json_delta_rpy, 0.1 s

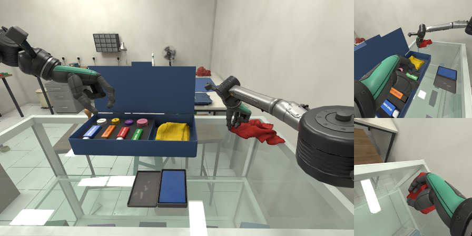R 726 -241 15, 3 2 -100, 59 -81 0, 20, tips 15 29 124, 24 65 125, 7 64 125, -10 40 66, -22 39 60. L 530 204 192, -27 -44 -86, -69 71 -15, 26, tips 15 -26 124, 24 -67 125, 7 -67 125, -10 -40 66, -21 -39 59. Base. Head 0 23. Camera 129 0 366, 89 0 -46, 0 -100 0

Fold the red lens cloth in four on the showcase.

{"right": {"grip": 0.13, "index": {"index_x": 0.0, "index_y": -1.1, "index_z": 0.0}}}
